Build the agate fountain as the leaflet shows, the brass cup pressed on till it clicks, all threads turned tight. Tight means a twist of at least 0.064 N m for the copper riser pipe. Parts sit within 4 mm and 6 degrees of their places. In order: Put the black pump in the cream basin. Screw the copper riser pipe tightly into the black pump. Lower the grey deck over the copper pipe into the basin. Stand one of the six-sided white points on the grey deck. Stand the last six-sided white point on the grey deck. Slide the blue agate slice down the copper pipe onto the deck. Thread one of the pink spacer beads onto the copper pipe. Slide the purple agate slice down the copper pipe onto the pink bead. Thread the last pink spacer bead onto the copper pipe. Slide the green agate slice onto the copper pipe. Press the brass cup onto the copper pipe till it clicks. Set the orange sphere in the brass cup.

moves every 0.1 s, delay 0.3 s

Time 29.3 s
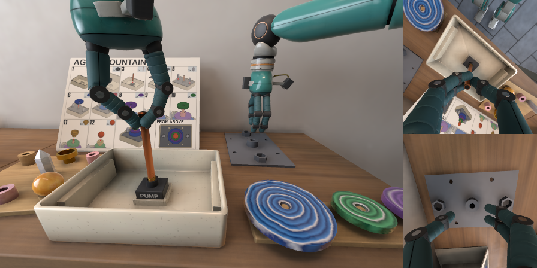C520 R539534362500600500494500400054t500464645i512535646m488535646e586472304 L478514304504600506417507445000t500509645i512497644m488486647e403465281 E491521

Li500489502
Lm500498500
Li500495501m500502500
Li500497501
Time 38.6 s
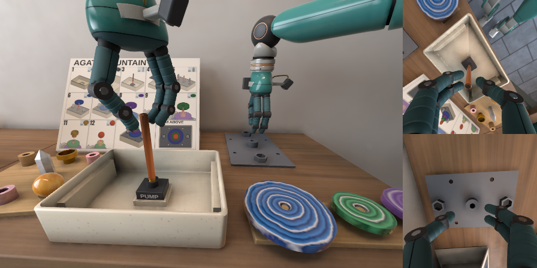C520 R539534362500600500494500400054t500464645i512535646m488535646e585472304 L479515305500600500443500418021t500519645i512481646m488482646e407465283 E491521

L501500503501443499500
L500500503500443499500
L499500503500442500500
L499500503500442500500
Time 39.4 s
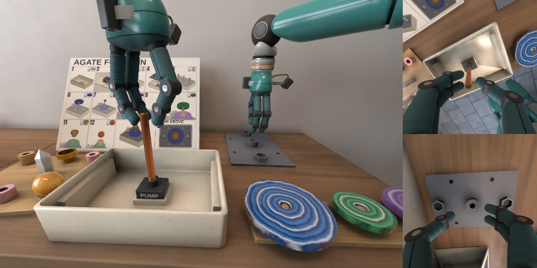C520 R539534362500600500494500400054t500464645i512535646m488535646e586472304 L480514307500600500590500457021t500519645i512481646m488482646e408463284 E491521

L497500501501443500500
L497500500501442500500
L497500499500442499500
L498500498500443499500e497495498
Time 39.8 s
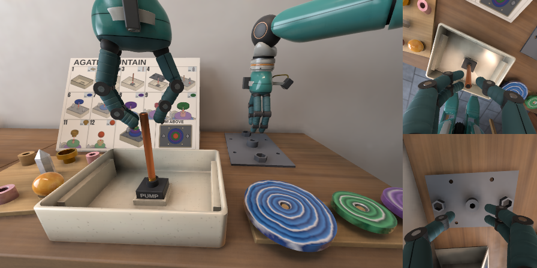C520 R539534362500600500494500400054t500464645i512535646m488535646e586472304 L478514307500600500591500541021t500519645i512481646m488482646e408462283 E491521

L498500498500443500500
L499499498500442500500
L499500497500442499500
L499500497500443499500
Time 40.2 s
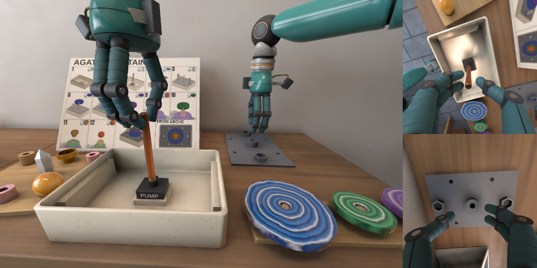C520 R539534362500600500494500400054t500464645i512535646m488535646e586472304 L477514307500600500529500596021t500519645i512481646m488482646e406460282 E491521

L500500497500443500500
L501500497500442500500e502493500
L502500498500444500500
L501500499500455499500
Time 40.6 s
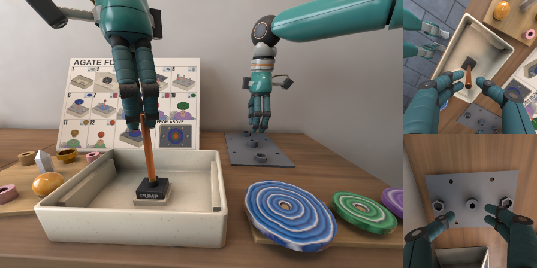C520 R539534362500600500494500400054t500464645i512535646m488535646e586472304 L477514306500600500445500584021t500519645i512481646m488482646e405459282 E491521

L501500499500467499500t500497500i500504500m500503500
L500500499500482500500t500496500m500504500
Li500504500m500504500
Lt500496500i500505500m500504500
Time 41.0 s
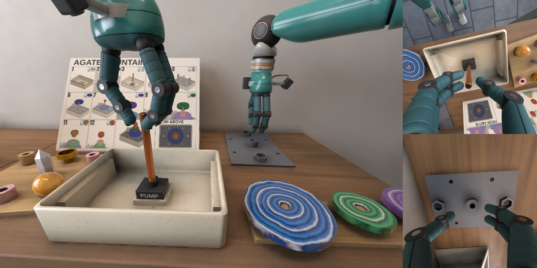C520 R539534362500600500494500400054t500464645i512535646m488535646e585472304 L477514305500600500403500525021t500519645i512481646m488482646e406457282 E491521

Lt500496500m500504500
Lt500496500i500505500m500504500
Lt500496500i500505500m500505500
Lt500496500i500505500m500499500
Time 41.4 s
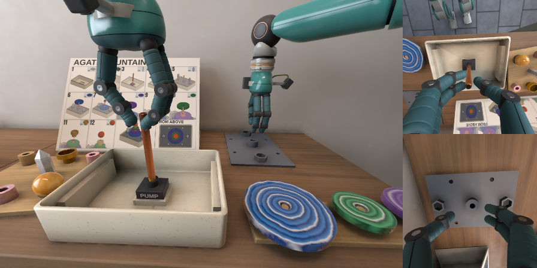C520 R539534362500600500494500400054t500464645i512535646m488535646e586472304 L477514305500600500401500515011t500515645i512487646m488486646e406456282 E491521

Lt500501500i500505500m500499500
L500500500t500499500i500501500m500502499
Lt500497499i500501499m500507498
Lt500493497i500503498m500508498
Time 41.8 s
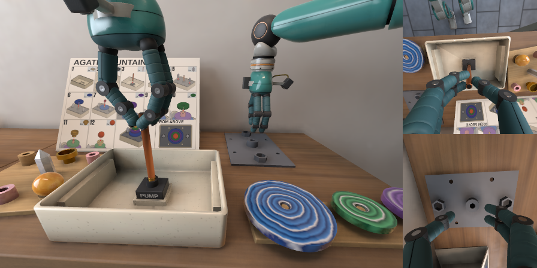C520 R539534362500600500494500400054t500464645i512535646m488535646e586472304 L477514305500600500401500515004t500511645i512492647m488487647e406456282 E491521

L500500500500502500500t500491496i500504497m500508497
L500500500500512500500
L499500501500524500500i500502499m500508497
L499500502500539500500m500509497
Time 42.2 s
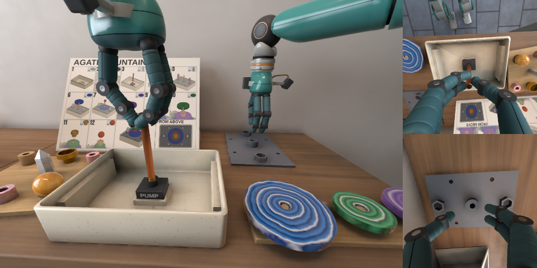C520 R539534362500600500494500400054t500464645i512535646m488535646e586472304 L477514305500600500401500515002t500510645i512495645m488488647e406456282 E491521

L498500502500551501500t500494497
L499500503500556501500
L500500503500557500500
L500500503500557500500e500500500
